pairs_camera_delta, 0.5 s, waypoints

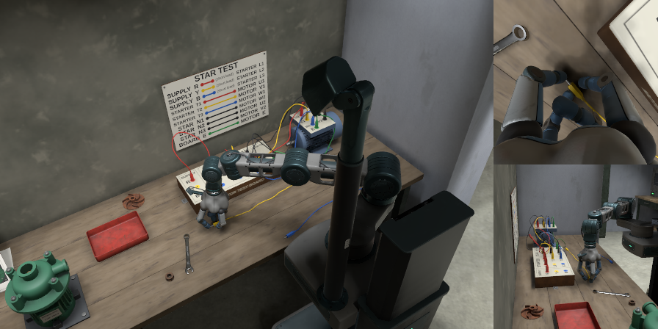R -116 216 1606, 0 77 64, 86 -32 38, 0, tips 0 -35 157, 20 0 158, 0 -24 98, -20 0 158. Base. Camera 2006, -7 -74 -67

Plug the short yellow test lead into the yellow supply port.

position x=+5 y=-18 z=-23 rotation rx=+1.0 ry=+1.0 rz=-2.0 thumb thumb_x=+0 thumb_y=+0 thumb_z=+0 index index_x=+0 index_y=+0 index_z=-1 middle middle_x=+0 middle_y=+0 middle_z=+0 ring ring_x=+0 ring_y=+0 ring_z=-1 | base forward=+0 left=+0 turn_left=+0.0
